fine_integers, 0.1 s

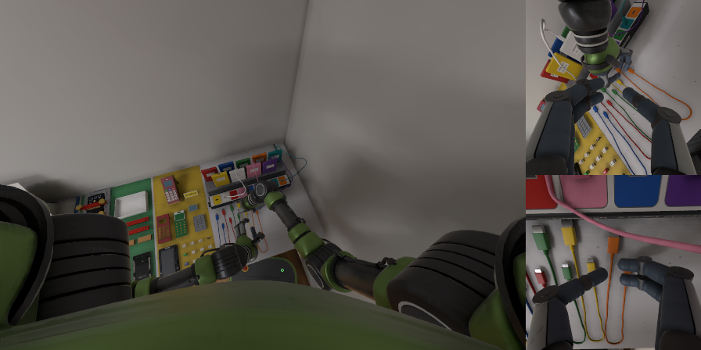R 399 75 20, 9 3 -100, 42 -91 1, 13, tips 0 -16 130, 12 14 130, -12 15 131. L 275 70 170, 78 4 -62, -43 -68 -59, 26, tips 0 22 146, 12 -21 147, -12 -21 147. Base. Head 3 62. Camera 97 5 953, 47 2 -88, 5 -100 0
39936,7458,1964,-30573,-6748,-1452,1319,0,-1573,12977,1152,1418,13047,-1151,1493,13065,27540,6957,16995,-23324,9877,-11003,2561,0,2186,14564,1151,-2079,14677,-1152,-2091,14675,0,0,0,486,10798

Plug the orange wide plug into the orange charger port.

39897,7427,1981,-30564,-6746,-1451,1323,0,-1567,12982,1152,1449,13029,-1151,1433,13042,27912,6841,16161,-23343,9982,-10980,2618,0,2211,14571,1152,-2116,14687,-1151,-2127,14685,-5,-3,-1,476,10794
